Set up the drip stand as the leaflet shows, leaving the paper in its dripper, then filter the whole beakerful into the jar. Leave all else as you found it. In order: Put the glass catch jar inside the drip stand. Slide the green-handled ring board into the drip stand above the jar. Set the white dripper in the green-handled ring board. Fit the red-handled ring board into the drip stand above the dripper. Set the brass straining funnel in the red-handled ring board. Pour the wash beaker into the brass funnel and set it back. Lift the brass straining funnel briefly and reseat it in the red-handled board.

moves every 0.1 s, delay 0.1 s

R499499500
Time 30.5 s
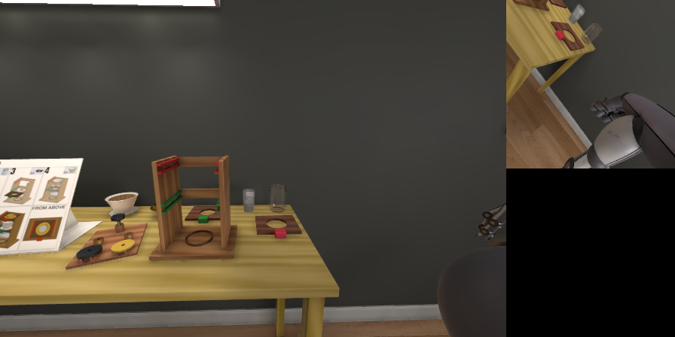C511 R603546309500600500487500599081t513490603i518589604m503590605r489590602e544531271 E492511

E510506
E536520
E570540
E600557
E614566
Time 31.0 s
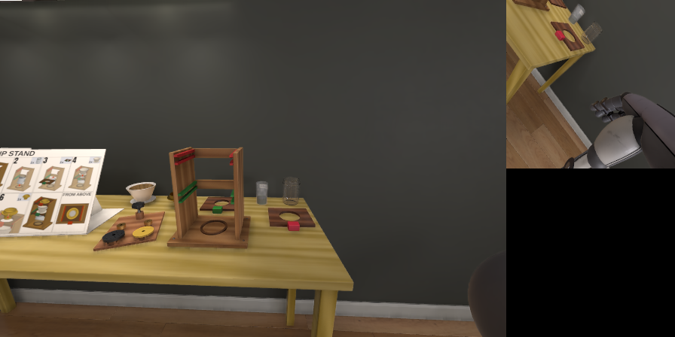C515 R612545297500600500498500600081t513490603i518589604m503590605r489590602e548530266 E499514

E608563
E583548
hold
hold
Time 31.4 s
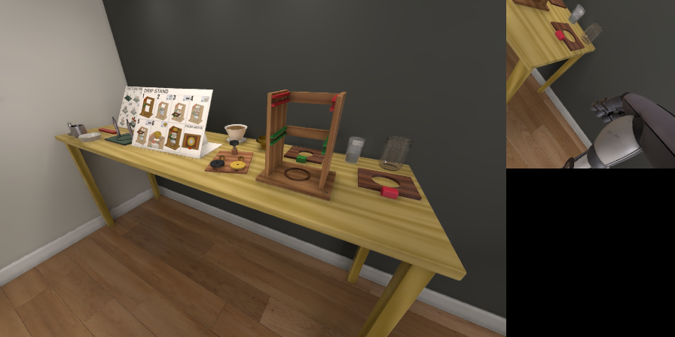C528 R630539248500600500537500593081t513490603i518589604m503590605r489590602e560525244 E522528

hold
hold
hold
hold
hold
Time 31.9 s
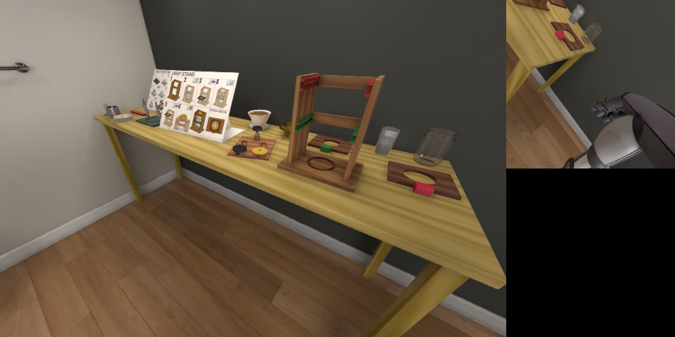C532 R632538233500600500548500588081t513490603i518589604m503590605r489590602e561523238 E529532

Rt500499500i500501500
Rt500495498i500506497m500503498r500501499
Rt500488493i500514492m500510494r500507496
Rt499483489i500518488m500515490r500511494
Rt499484489i500518487m500515490r500517489
Rt500490492m500512492
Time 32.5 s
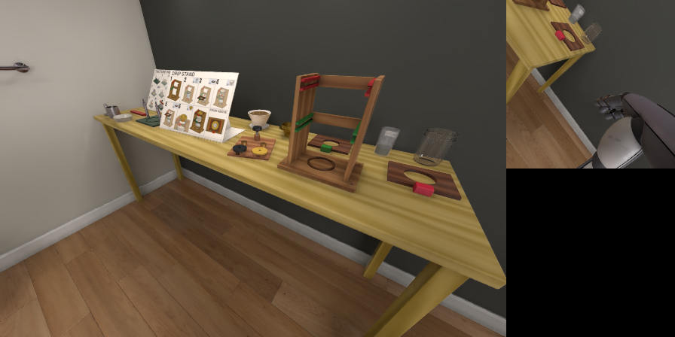C532 R632538233500600500548500588081t512479598i518599599m503598600r489596599e561523238 E529532

Rm500508494
Rt501498497r500505495
hold
R499499500
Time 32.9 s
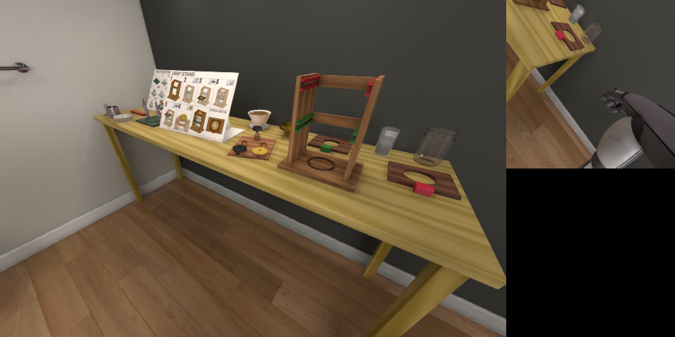C532 R632538233500600500548500588081t513469590i518610590m503611591r489609589e561523238 E529532

R499497500
R499493500e500494500
R499488500e500489500
R499484500e500483501
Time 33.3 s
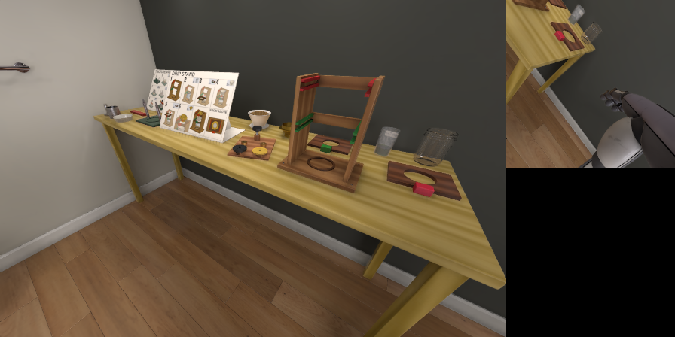C532 R632538233500600500548500588081t513469589i518610590m503611591r489611588e561524237 E529532

R499480501e500479501
R499476501e500476501
R499472501e500473499
R499468500e501472498
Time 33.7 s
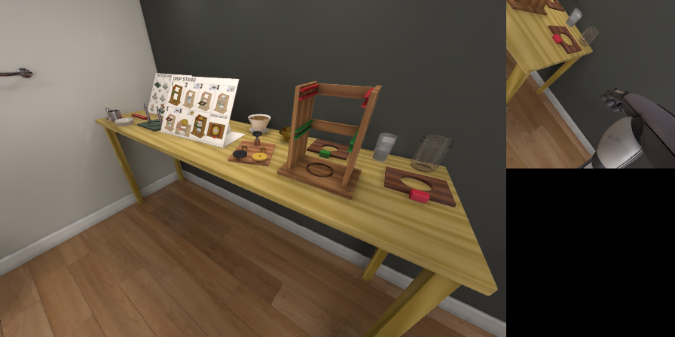C532 R632538233500600500548500588081t513469589i518610590m503611591r489611587e561524238 E529532

R499465500e502471497
R499466500e501471498
R499469500e501471499
R499470500e500471499
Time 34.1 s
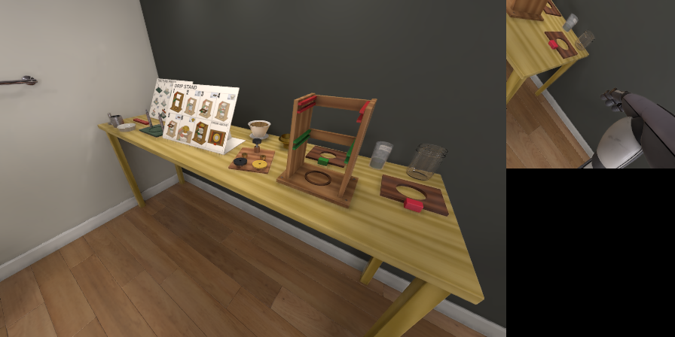C532 R632536233500600500548500588081t513469589i518610590m503611591r489611587e562524237 E529532

R499470500e500471499
R499470501e500471500
R499470501e500471500
R499471501e500471501
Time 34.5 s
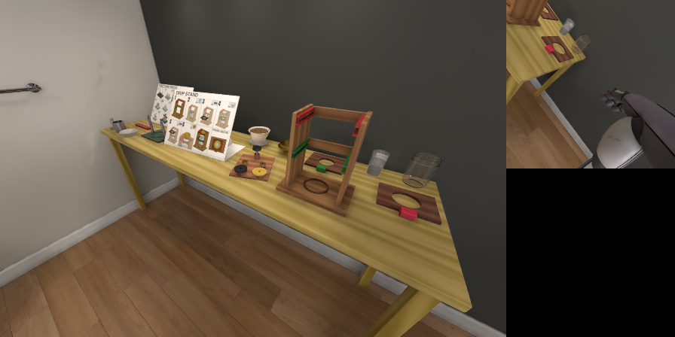C532 R632536233500600500548500588081t513469589i518610590m503611591r489611587e562523237 E529532

R499471500e500471500
R499470500e500471500
R499471500e500471500
R499470500e500471500
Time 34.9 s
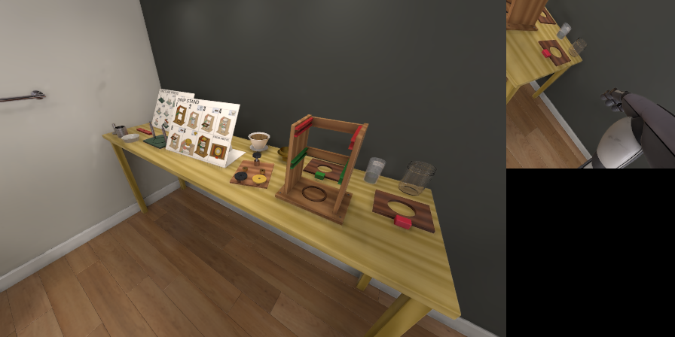C532 R632536233500600500548500588081t513469589i518610590m503611591r489611587e562524237 E529532

R499471501e500471500
R499471501e500472500
R499472501e500472500
R499471500e500472500
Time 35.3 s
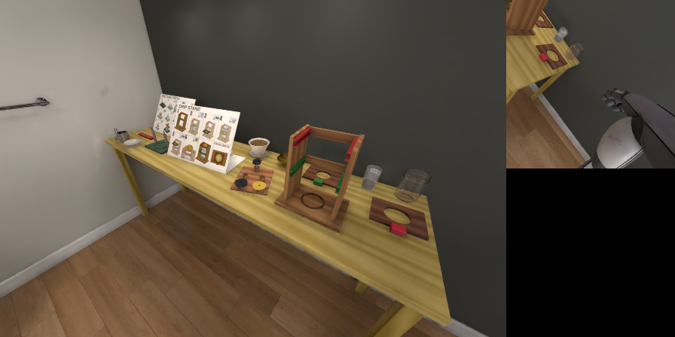C532 R632536233500600500548500588081t513469589i518610590m503611591r489611587e562523237 E529532

R499471500e500472500
R499471500e500472500
R499471500e500472500
R499471501e500472500
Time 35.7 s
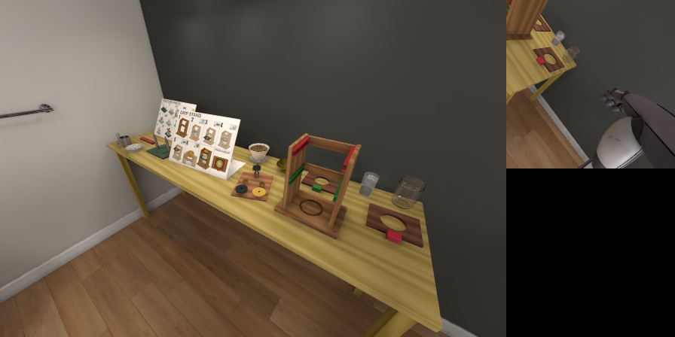C532 R632536233500600500548500588081t513469589i518610590m503611591r489611587e562524237 E529532

R499470501e500472500
R499471501e500472500
R499471500e500472500
R499471500e500472500
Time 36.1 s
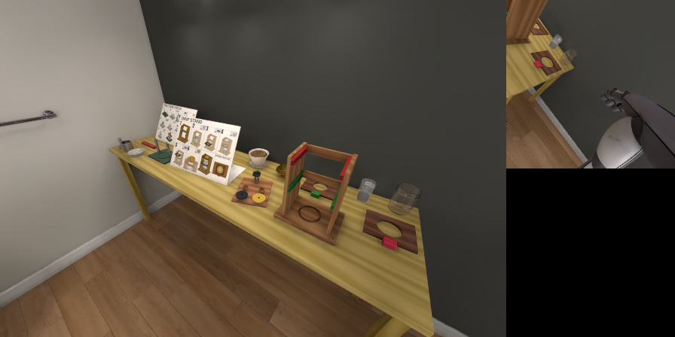C532 R632536233500600500548500588081t513469589i518610590m503611591r489611587e562524237 E529532

R499471500e500472500
R498471501e500472500
R498472501e500472500
R498471501e500472500
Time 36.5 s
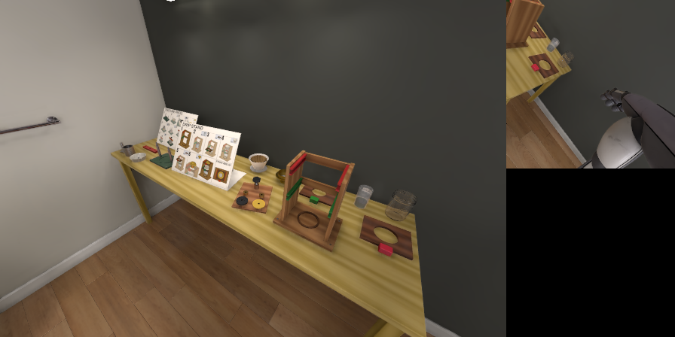C532 R632536233500600500548500588081t513469589i518610590m503611591r489611587e562524237 E529532

R499471500e500472500
R499471500e500472500
R499472500e501472500
R499472500e500472500
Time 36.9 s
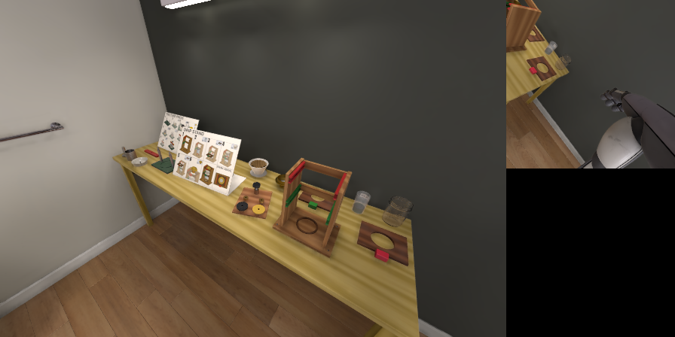C532 R632536233500600500548500588081t513469589i518610590m503611591r489611587e562523237 E529532

R499472501e500472500
R499472501e500472501
R499475501e499472502
R499478500e499474503
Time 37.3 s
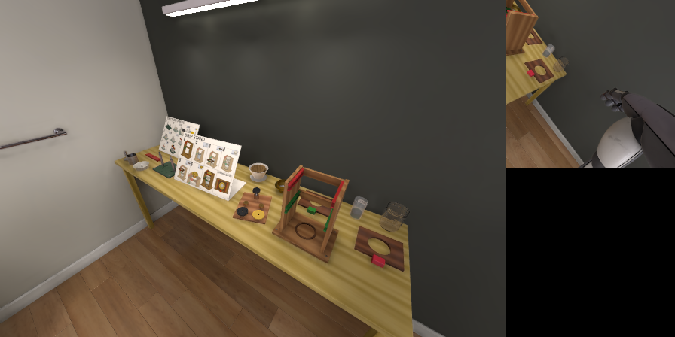C532 R632537233500600500548500588081t513469589i518610590m503611591r489611587e562523237 E529532

R498483500e499479502
R498487500e500486501
Re500492500
hold
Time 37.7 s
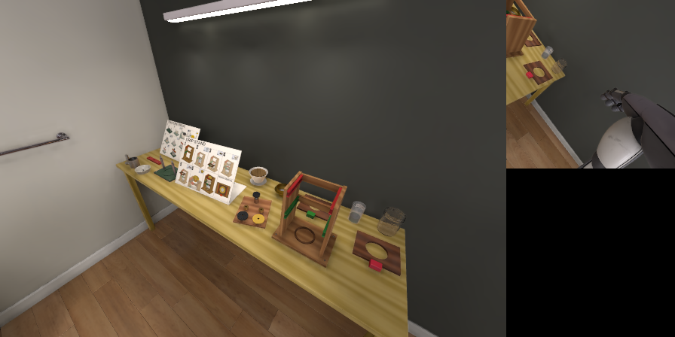C532 R632538233500600500548500588081t513469589i518610590m503611591r489611587e561523238 E529532

R499498501
R499498501
hold
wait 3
B505503499
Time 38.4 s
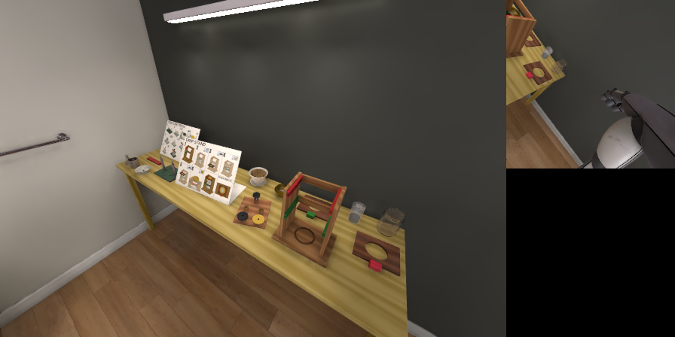C532 R632538233500600500548500588081t513469589i518610590m503611591r489611587e561523238 E529532

B512507498
B521512497
B528516496
B536520495
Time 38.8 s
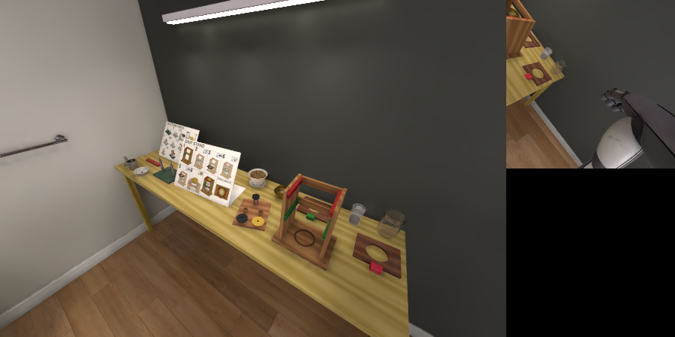C532 R632538233500600500548500588081t513469589i518610590m503611591r489611587e561523239 E529532

B543524494
B549527493
B554530492
B558532492
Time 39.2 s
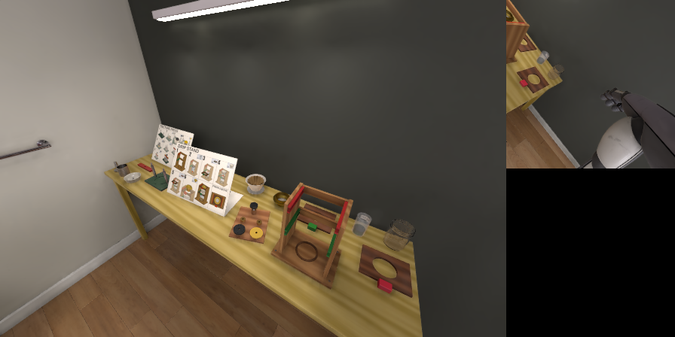C532 R632538233500600500548500588081t513469589i518610590m503611591r489611587e561523238 E529532

B562534492
B564535491
B565536491
B564536491
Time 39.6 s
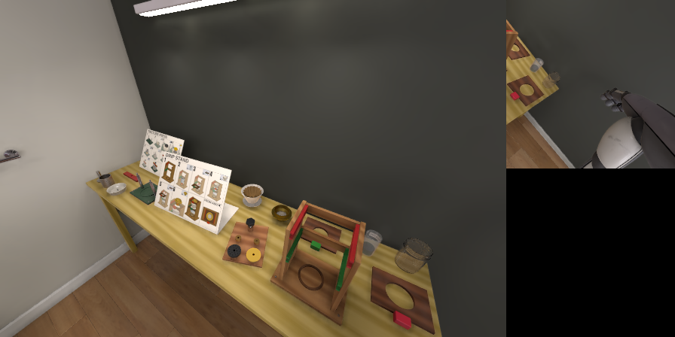C532 R632538233500600500548500588081t513469589i518610590m503611591r489611587e561523242 E529532

B563535491
B560533491
B557531492
B552529492
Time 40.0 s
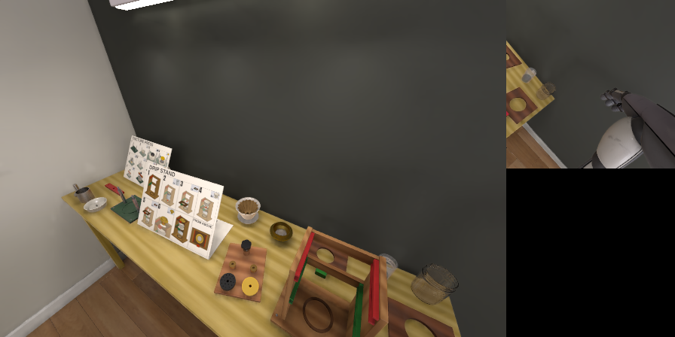C532 R632538233500600500548500588081t513469589i518610590m503611591r489611587e561523237 E529532

B547526493
B541523494
B534519495
B526515496
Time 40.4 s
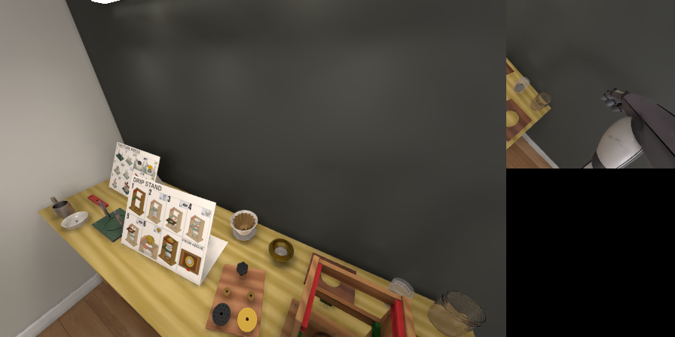C532 R632538233500600500548500588081t513469589i518610590m503611591r489611587e561523237 E529532

B518510498
B510506499
hold
hold
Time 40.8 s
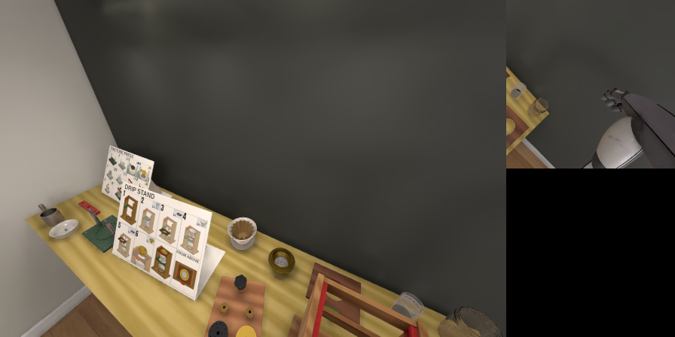C532 R632538232500600500548500588081t513469589i518610590m503611591r489611587e561523237 E529532

hold
hold
hold
hold
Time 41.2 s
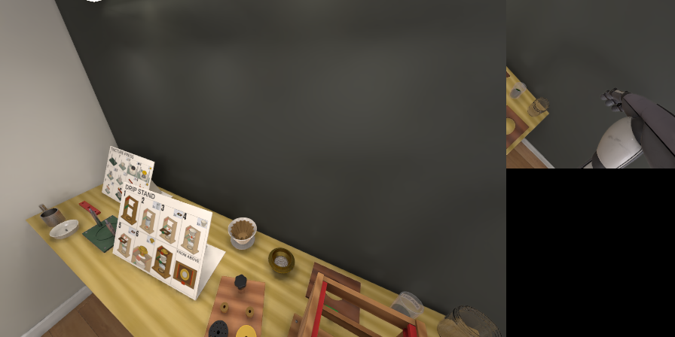C532 R632538233500600500548500588081t513469589i518610590m503611591r489611587e561523238 E529532

hold
hold
E498501
E482506
E453517
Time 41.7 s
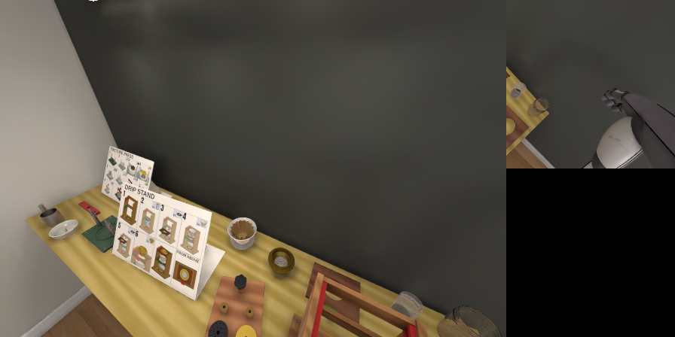C532 R632538233500600500548500588081t513469589i518610590m503611591r489611587e561523238 E528532

E418529
E390539
E379543
E387540
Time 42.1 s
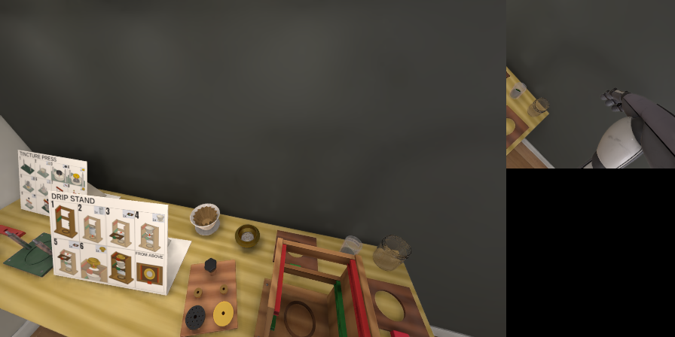C539 R623535275500600500517500599081t513469589i518610590m503611591r489611587e555521257 E510538

E414531
hold
hold
hold
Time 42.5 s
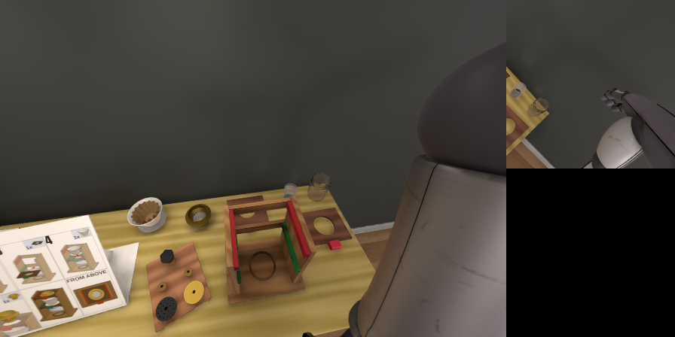C546 R599533315500600500482500598081t513469589i518610590m503611591r489611587e541518274 E490545

hold
hold
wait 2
R498504503500501500500t500505505i500492507m500493506r500494506
R498510507500503500500t500511509i500486510m500488509r500488509
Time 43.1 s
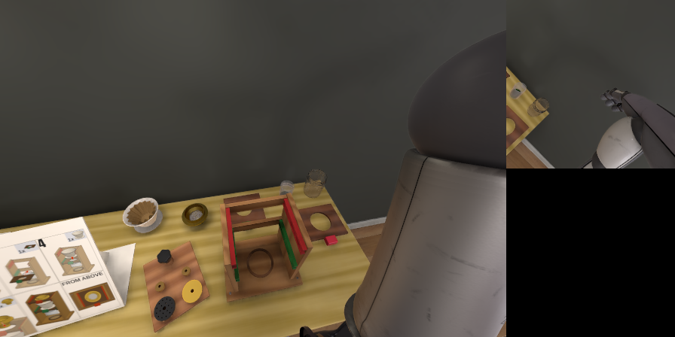C546 R598533316500600500481500598081t513469589i518610590m503611591r489611588e541518275 E489546

R497521514500505500500t500511509i500485510m500488509r500489509
R497531522500508500500t500508506i500491505m500489507r500489507
R496543530500510500500t500505503i500495503m500495504r500495503
R495551535500512500500t500504501m500496502r500496502
